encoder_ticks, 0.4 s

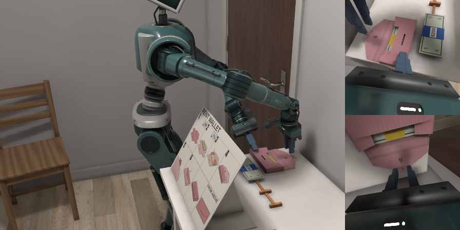R joints 82 47 -112 82 91 -51 23, 520 -271 50, 12 14 -98, -22 97 11, 25. L joints 52 -2 -97 80 -158 39 27, 385 -232 38, 34 -66 -67, -94 -28 -20, 0. Torso joints 441. Base. Camera 66 -1637 828, -1 92 -40, 100 -1 -6
2979,2581,774,2980,3087,1465,2306,25,2636,2022,942,2957,251,2487,2352,0,441,0,0,2048

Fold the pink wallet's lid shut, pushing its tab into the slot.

2910,2587,818,2934,3086,1615,2248,0,2635,2016,933,2938,266,2486,2346,0,441,0,0,2048
